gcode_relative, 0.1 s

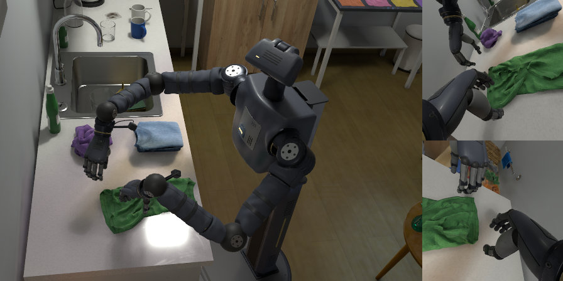R 629 -120 120, 0 0 -100, 57 82 0, 44, tips 15 17 124, 21 77 125, 4 77 125, -13 77 122, -28 79 110. L 551 57 112, 0 0 -100, -30 95 0, 63, tips 15 -7 124, 21 -85 125, 4 -86 125, -12 -86 122, -27 -85 110. Base. Camera 917 1126 1434, -37 -65 -66, -91 41 11

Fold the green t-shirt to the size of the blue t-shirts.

T1 G91 G1 X-7.6 Y5.8 Z-3.8 A-0.2 B0.1 C1.9 S50.6
T1 M100 (thumb) 0.0 -1.1 0.0
T1 M100 (index) 0.0 0.9 0.0
T1 M100 (middle) -0.8 1.7 0.0
T1 M100 (little) 0.0 0.9 0.0
T2 G91 G1 X12.6 Y4.7 Z-3.5 A-0.1 B0.2 C2.7 S51.2
T2 M100 (thumb) 0.0 -2.1 0.1
T2 M100 (index) 0.0 2.0 0.0
T2 M100 (middle) 0.0 2.0 0.0
T2 M100 (ring) 0.0 2.1 0.0
T2 M100 (little) 0.2 1.3 -0.4
